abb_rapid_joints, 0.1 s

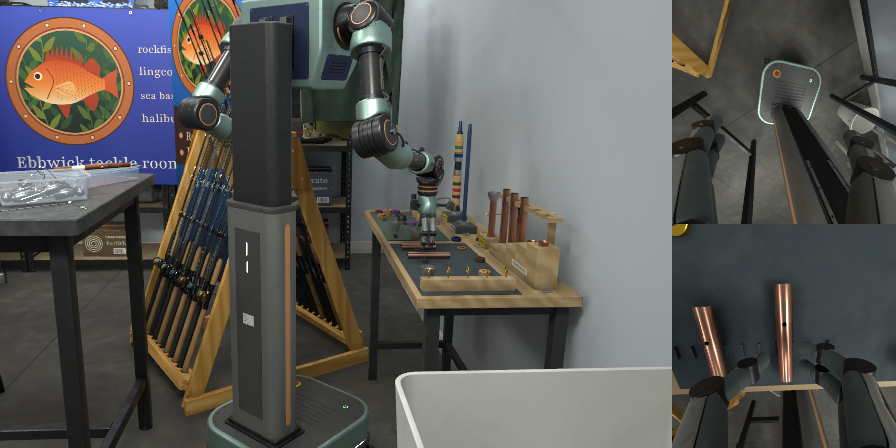R joints -27 19 104 17 -76 141, 257 -326 52, 0 0 -100, -72 -69 0, 31, tips 0 -24 146, 12 23 146, -12 23 147. L joints -46 0 126 12 -86 97, 145 191 115, -10 -20 -97, 15 -97 19, 126, tips 0 75 145, 12 -74 147, -12 -74 147. Torso joints 905. Base. Camera -1236 -1199 496, 75 62 -22, 64 -77 1
T_ROB_R: MoveAbsJ [-27.3,19.0,104.5,17.3,-76.4,141.0], vmax, fine, tool0;
T_ROB_R: g_MoveTo 30.5;
T_ROB_R: Set_thumb [0.0,-24.4,145.5];
T_ROB_R: Set_index [11.5,23.3,146.4];
T_ROB_R: Set_middle [-11.5,23.1,146.6];
T_ROB_L: MoveAbsJ [-45.6,0.4,125.9,12.0,-86.0,97.1], vmax, fine, tool0;
T_ROB_L: g_MoveTo 126.1;
T_ROB_L: Set_thumb [0.0,75.1,145.4];
T_ROB_L: Set_index [11.5,-74.1,146.5];
T_ROB_L: Set_middle [-11.5,-74.1,146.5];
Set_torso [904.7];
Set_base [0.0,0.0,0.0];

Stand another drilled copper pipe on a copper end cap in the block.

T_ROB_R: MoveAbsJ [-27.1,18.7,103.5,17.2,-75.7,140.6], vmax, fine, tool0;
T_ROB_R: g_MoveTo 30.8;
T_ROB_R: Set_index [11.5,23.1,146.4];
T_ROB_R: Set_middle [-11.5,23.2,146.5];
